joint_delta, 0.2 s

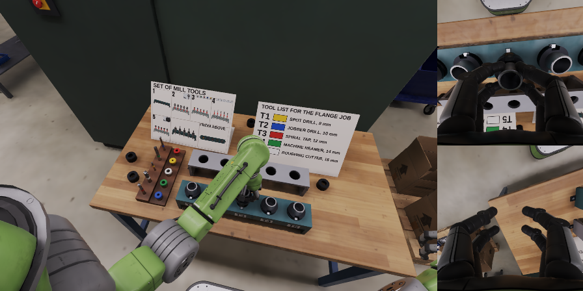R joints 52 -8 72 48 123 144 -3, 354 -544 239, 0 1 -100, 28 96 0, 40, tips 19 -28 147, 18 28 147, -18 28 146, -18 -28 146. L joints -28 -11 62 53 47 -131 -21, 460 -3 169, 0 0 -100, 11 99 0, 14, tips 19 15 144, 18 -15 145, -18 -16 145, -18 17 145. Torso joints 841. Base. Camera 109 14 881, 60 13 -79, 21 -98 0

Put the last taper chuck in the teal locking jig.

R501499500501500500500501t500499499i500500500m500500500 L499509466499474541485486t499484493i500526486m500527486r501470483 B500500500
